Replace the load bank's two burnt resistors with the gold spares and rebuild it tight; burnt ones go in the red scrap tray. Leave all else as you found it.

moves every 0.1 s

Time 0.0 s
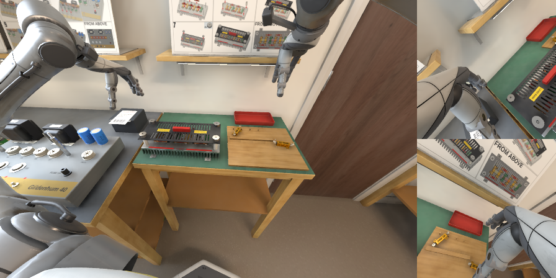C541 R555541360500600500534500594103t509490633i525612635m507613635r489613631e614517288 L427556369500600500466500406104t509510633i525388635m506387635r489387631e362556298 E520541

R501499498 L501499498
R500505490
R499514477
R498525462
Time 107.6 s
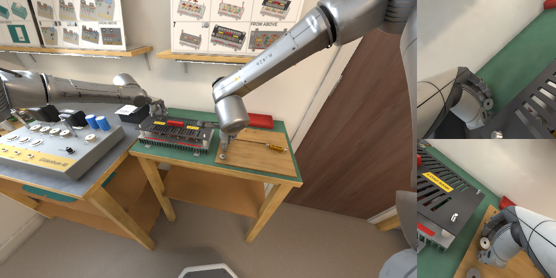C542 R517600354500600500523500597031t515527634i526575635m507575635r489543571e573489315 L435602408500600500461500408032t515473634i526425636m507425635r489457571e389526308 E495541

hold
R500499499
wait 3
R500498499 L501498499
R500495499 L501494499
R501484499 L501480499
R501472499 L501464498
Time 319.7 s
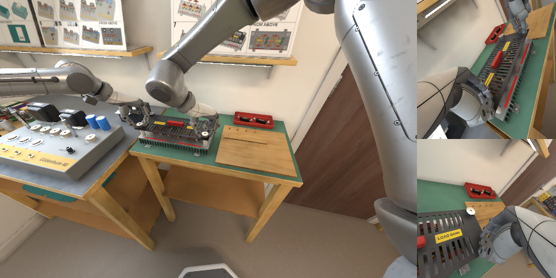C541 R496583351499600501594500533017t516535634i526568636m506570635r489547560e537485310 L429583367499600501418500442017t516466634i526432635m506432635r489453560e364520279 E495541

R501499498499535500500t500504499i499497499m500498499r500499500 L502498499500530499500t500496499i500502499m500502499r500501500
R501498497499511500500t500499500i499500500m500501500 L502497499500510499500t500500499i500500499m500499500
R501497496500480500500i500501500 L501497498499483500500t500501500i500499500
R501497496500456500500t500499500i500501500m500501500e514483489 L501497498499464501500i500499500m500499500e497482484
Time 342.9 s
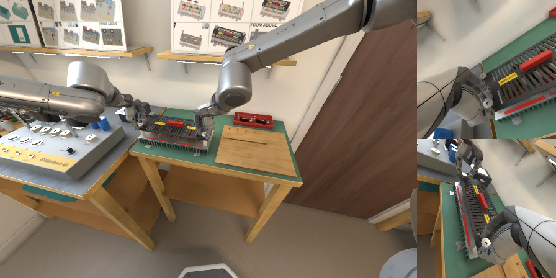C541 R497583350500600499445501583017t516535634i525567634m507570635r489545562e583487311 L430583367499600500483500401017t516465634i526432636m506433635r489455562e372502277 E495541

R502499499501514500500t501521493i499493498m499489496 L501500499500541499500t501481493i497513496r500499498
R502499499501515500500t501521493r500502499 L502500499500537499500t501480493i498515495m500508496
R502499500500516500500t501521493 L503500499500535499500t501481494i499514496m500506498r500499499
R502498500500517500500t501520493 L503500498499536499500t501481493m500505498
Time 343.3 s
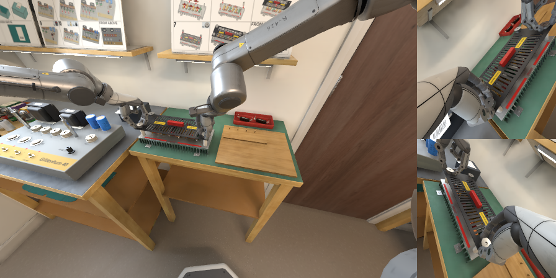C541 R497583350499600499463500593016t516535634i526566635m506570635r489547560e577483309 L429583367499600501435500424015t516465633i526430636m506436634r489454560e370505276 E495541

R501499500500515499500t501515495i499495498m500492497 L504500497499537499500t500485495i498512496m500503499
R501498499500510499500t500505498i499498499m500498499 L505499496499526499500t500496499i499505499m500499500
Rt500501500i500501500m500501500 L506498495499510500500t500501500i500501500m500498500
R502497498501495500500t500501500m500501500 L505498496498487501500t500501500i500500499m500498500
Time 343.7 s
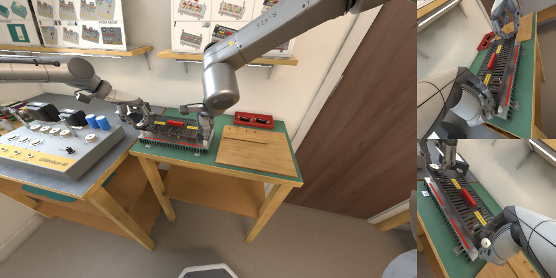C542 R497583350500600499477501597018t516533634i526566634m506570635r489547560e573481308 L429582367500600502413501450016t516465634i526429636m506436634r489453560e368512279 E495541

R502496498501488500500t500501500i500501500m500501500 L503497496499470500500t500501500i500500499m500498500e507476491
R502497499500484500500t500500499i500501500m500501500 L503497496500463500500i500499500e510470489
R502499499500484500500t500498500i500503500m500503500 L503498497500465500500t500502500i500497501m501497500e509477493
R501500500500484501500t500498500 L503500498500465500500t500503499i500497500m501498499e502495498
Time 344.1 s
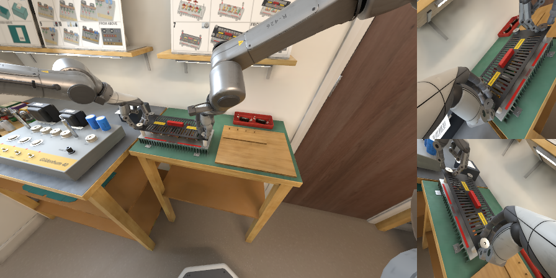C541 R497582351500600500458500591022t516532634i526570635m506572635r489547560e578484309 L429582367499600500443500418022t516467634i526427636m506431635r489453560e370503275 E495541

R500500499500485501500m500501500 L502500498500462499500t500503500
R501499499500487500500t500498500m500499500r500499502 L502499499501456499500t500501500m500500499
R501499499500488500500t500498500i500501500r500498505 L503499499501450500500
R502500499500488501500t500498500i499502501r500499506 L503499499500444501500e527490530
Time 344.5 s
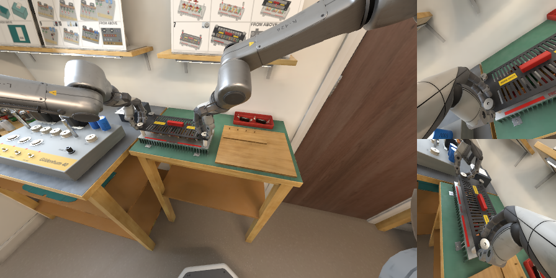C541 R497582351501600500441500581025t515530634i526571635m506573635r489546563e585488311 L430582366500600500501500400026t515470634i526425635m506430634r489453560e372503278 E495541

R502502499499488501500t500501501i499500501m501498500r500498509 L503500500500442501500t500500501i499502500m500497502r500503511
R502501500500489501500t501504500i500496500m501495500 L503500501500441501500t500497501i499505500e548483540
R501501500500490500500i500495500m500495500 L502501500500445502500i499505500
R501500499500494500500t501505500i500495500m500495500 L501500499500464502500t501495500i500505500
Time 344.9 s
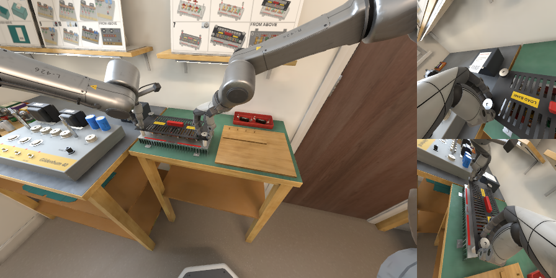C541 R497583351500600500429500571021t515532634i526569635m507570636r489544571e590494312 L430583367501600500573500432024t515468635i525429636m506427636r489456570e387498291 E495541

R500500498t500499500i500495500m500500499 Lt500500499i500505500
Rt500507498i499496499m500496498r500500499 L499499498499497501500t500501500i500503500
Rt501515495i498493497m499491496r500500497 Lt501491498i499504499m500504499
Rt502523492i498491496m499488495 Lt502483495i499506497m500508497r500500497
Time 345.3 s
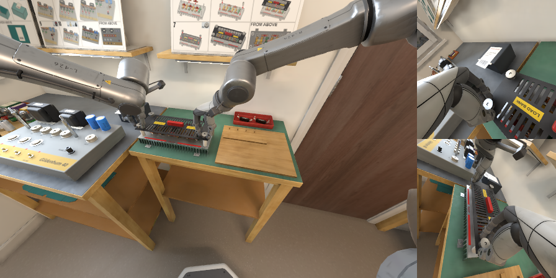C541 R497583350500600500428500569018t516533634i526567635m507569635r489544570e591494313 L430583367500600500581500442021t516467634i526432636m506428635r489456571e391497294 E495541

Rt501517495i499493498m500491497r500500497 L501500498500503500500t501488497i499504498m500505498
Rt501516495i499492498r500500497 L500499498500515500500t501488497i499506498r500500497
Rt501518494i498491497m500490496r500500497 L499499499500528500500t501487496i499508498m500504499r500500497e478505485
Rt501520493i498490496m499489495r500500497 L499499499500535500500t501485495i499510497m500505498r500500497
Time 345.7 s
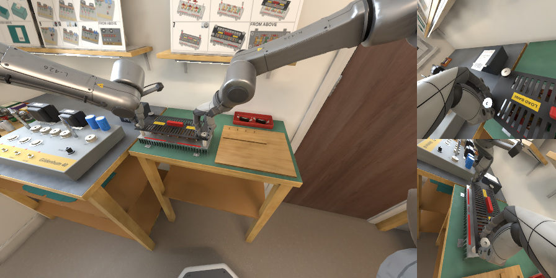C541 R497583350500600500428500569017t516534634i526567635m507569635r489544567e590494313 L430583366499600500573500431018t516465634i526431635m506430634r489456567e386498291 E495541

Rt501520493r500501497 L499499498500535500500t501482494i498511497m500506498r500499497
Rt501520493r500501497 L500499499500487500500t501482494i498509497r500499497e511499510
Rt501520493m500489496r500501497 Lt501482494r500499497
Rt501520493i499491497 L502499500t501482494r500499497
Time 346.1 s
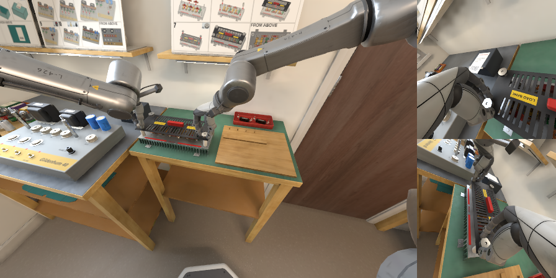C541 R497583350500600500428500569017t516534634i526567635m506568635r489545562e591495313 L430583367499600500567500426017t516465634i526432635m506430635r489455563e386498291 E495541

Rt501520493r500501498 Lt501482494m500507497
Rt501520493 Lt501482494r500499498
R500499499500508500500t501521492r499501499 Lt502479493i498511497m500509497
R500499498500522500500t501521492i498490497 Lt502478492
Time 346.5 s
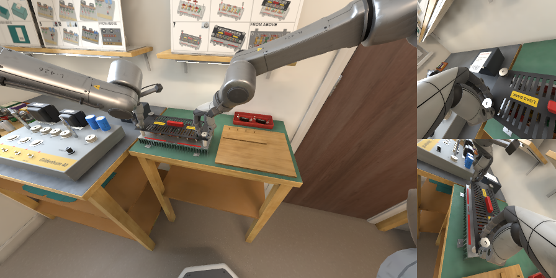C542 R497583350500600499430500572017t516534633i526567635m507569635r489546560e589493312 L430583367499600500567500426017t516465634i526432635m506430634r489454560e386498290 E495541

R499499498500532500500t501521493m499488495r500501500 Lt502478492
R499499499501536499500t501521493 Lt502478492i498511496m500509496
R500499499501537499500t501520493i498492497m499486494e455479494 Lt502478492
R501499499500538500500t501520493 Lt502478492
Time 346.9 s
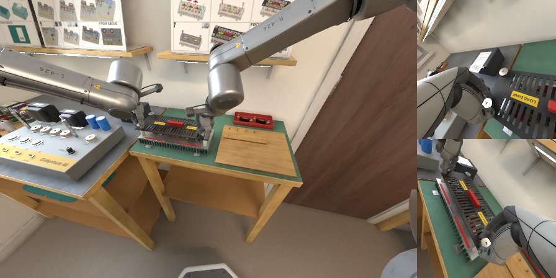C541 R496583350500600500471500596016t516535633i526565634m506570635r489547560e574483309 L430583367499600500567500426017t516465634i526433635m506430634r489454560e387498291 E495541

R501499499500538500500t501520493e456489497 Lt502478492
R501499499500538499500t500520493 Lt502477492
R501499499500498500500t500520493i497491497 L501499499t502477492
Rt500520493 Lt502477492
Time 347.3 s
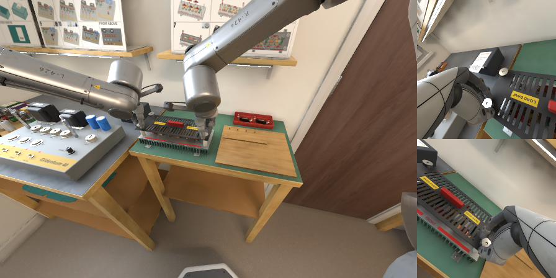C541 R496583350500600500513500599015t516536633i526565634m506570635r489547560e563480308 L431583367499600500567500426017t516465634i526433635m506430634r489454560e387498291 E495541

Rt500519493i498493498 Lt502477492m500508497
Rt500519493i498491497 Lt502478492
R502499499500500500500t500519493 Lt501478492m500510497
Rt500517494i499492498m500487495 Lt501480493i498510497m500509497
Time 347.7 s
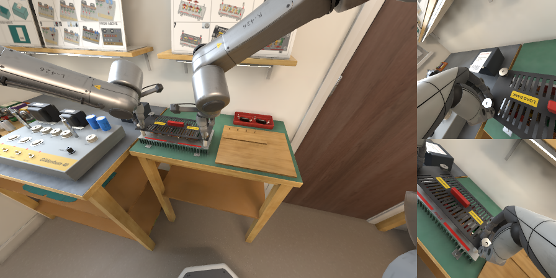C541 R496583350499600499496501600016t516536633i525566635m506570635r489547560e566481308 L431583367499600500567500426017t516464634i526433635m507430634r489454560e387498291 E495541

R503499499500498500500t500508498i500496499m500494498 L500498499500499500500t500491498i499504499m500504499
R502498499500497500500t500499500i500500499m500500501 L500498499500498500500t500501500i500499500m500500499
R502498499500497500500i499501500m500501500 L501498499500498500500m500499500
Li500499500m500499500
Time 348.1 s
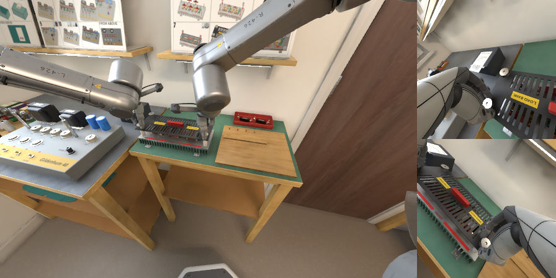C541 R496583350499600499495501600019t516533634i526568635m506571636r489547560e567481308 L430583367500600499568500427021t516467634i526431635m507429634r489454560e387498291 E495541

R502499499t500500499i500501500m500501499 Lt500500499m500499500
Rt500499500i500501500m500502500 Lt500501500i500498500m500498500
Rt499497500i500504500m500504500 Lt499505500i500495500m500495500r500501502
Rt499496500m500503500 Lt499506500i499495500r500501505
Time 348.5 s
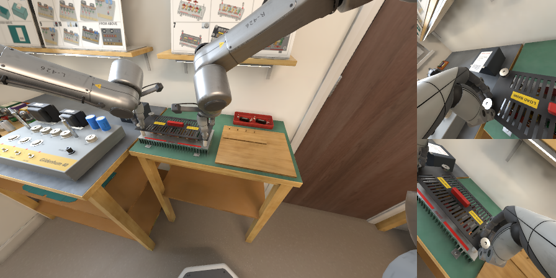C541 R496583350499600499494501600022t516532633i526570635m506573636r489547560e567481308 L431583367500600499569500427023t516468634i526429635m507427635r489454560e387498291 E495541

Rt500498500m500501500 Li499497500r500503507
Rt500498500r500498505 Lr500502507
R500498499t499497501i500502500m501501500 L500497499t500502500i500499500r500501506
R501495499m501501500r500499506 L500495499t500502500i500498500
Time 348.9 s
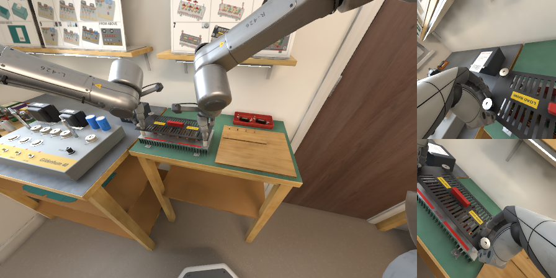C541 R496583350499600499494501600029t515528634i525573635m506575636r489545564e567481308 L430583367499600499569500427033t515473634i525425635m507423635r489457569e387498291 E495541

R502485498t499495500i500505500m501504499r500499506 L500485498t499504500i500496500m500498500
R504473496t500499500i500501500m500500499r500499505e511491488 L500473497500503500500t500502500i500498500m500500501
R514465486500504500500t499496500i500504500m500503500e519484479 L496466491500512500500t499505500i500496500m500497500
R527464473500508500500t499494500i500506500m500506500e527482472 L490466483501522500500t499507500i500493500m500494500
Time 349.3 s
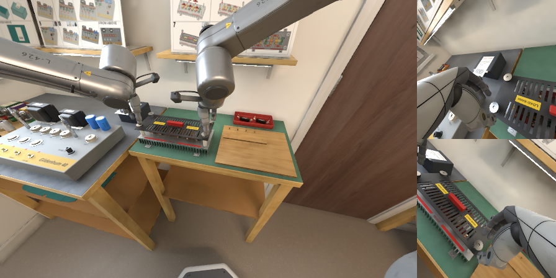C542 R498575349499600499494501600035t514525634i525576635m507577635r489544570e572476303 L430575366500600499566500425038t514476634i526422635m507422635r489457571e384495285 E495541

R538469463500510500500t499491500i500509500m500509500r500500501e534482467 L486472479501528500500t498510500i500491500m500490500
R543475459500511500500t498490500i500510500m500510500 L485478478500530500500t498510500i500490500m500489500
R544479459500512499500t498489500i500511500m500510500 L486483479500531500500t499509500i500491500m500491500
R543481460500512499500m500508500 L486485480500531499500m500494500
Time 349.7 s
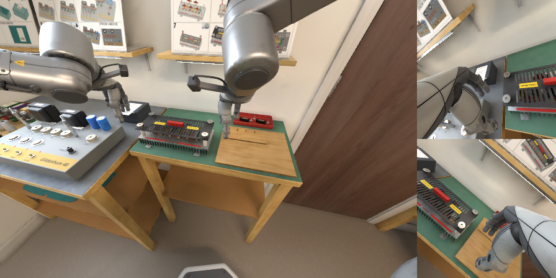C541 R513564336498600500509500600057t513514634i525587635m507588635r489544571e587470289 L424565359499600500532501405061t512487634i526411635m507410635r489457571e369498268 E495541

R536484466499510499500e535503478 L486485480500531499500
R527488474499508499500e529507487 L487484480500529500500
R516493485e515505494 L490487484500524500500
R507497494 L492490488499518500500
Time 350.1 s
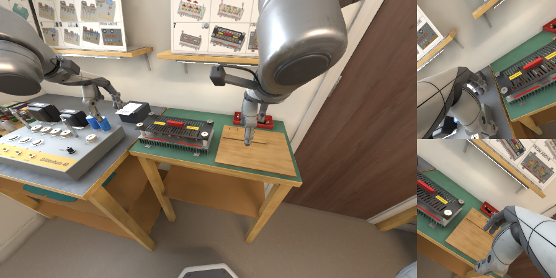C541 R526557323499600501522499598068t512509634i525593635m507594635r489544571e599471281 L419559351500600501490501400069t512491634i526407635m507406635r489457571e360504253 E495541

L495494493499510500500
L499497497500504500500
hold
hold
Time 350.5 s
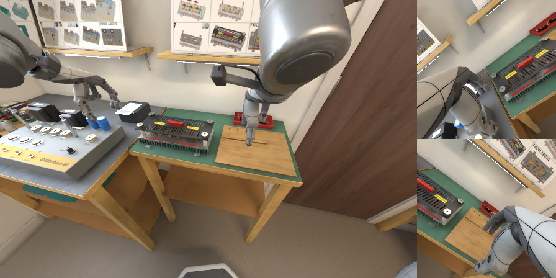C541 R526557323499600500522500598068t512509634i525593635m507594635r489544571e599471281 L417557348500600501477501403069t512491634i526407635m507406635r489457571e359505250 E495541

hold
hold
hold
hold
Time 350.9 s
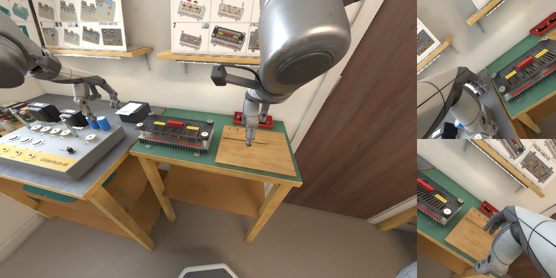C541 R526557323500600500522500598068t512509634i525593635m507594635r489544571e599471281 L417557348500600501478501403069t512491634i526407635m507406635r489457571e359505250 E495541

hold
hold
hold
hold
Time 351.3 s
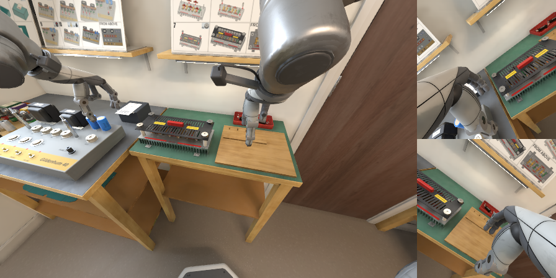C541 R526557323500600500522500598068t512509634i525593635m507594635r489544571e599471281 L417557348500600501478501403069t512491634i526407635m507406635r489457571e359505250 E495541

done
